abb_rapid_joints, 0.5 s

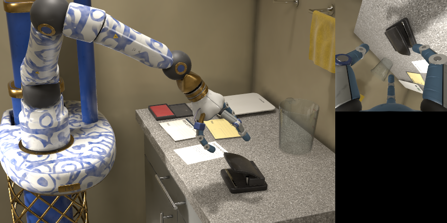R joints 2 38 70 113 -47 24 -112, 335 461 153, 7 57 -82, -91 -29 -28, 107, tips 0 -62 147, 53 30 147, -53 31 147. Torso joints 480. Camera 1573 -97 799, -88 27 -39, 30 95 -1
MoveAbsJ [2.2,37.8,69.6,113.0,-46.9,24.5,-111.7], vmax, fine, tool0;
g_MoveTo 107.1;
Set_thumb [0.0,-62.2,146.9];
Set_index [52.7,30.1,146.8];
Set_middle [-53.3,31.2,146.9];
Set_torso [479.5];

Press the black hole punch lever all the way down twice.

MoveAbsJ [6.5,37.3,76.8,110.1,-42.7,30.9,-115.1], vmax, fine, tool0;
g_MoveTo 110.6;
Set_thumb [0.0,-63.5,146.8];
Set_index [55.0,31.2,146.6];
Set_middle [-54.9,32.4,146.7];
